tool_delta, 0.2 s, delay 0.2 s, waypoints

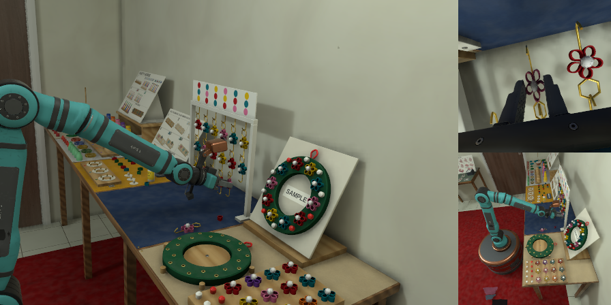R 22 499 1362, 79 34 51, -55 1 84, 26. Base. Camera 601, 2 26 96, 100 -6 0

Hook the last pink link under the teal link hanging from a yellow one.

R511499511500500500496 B501500500
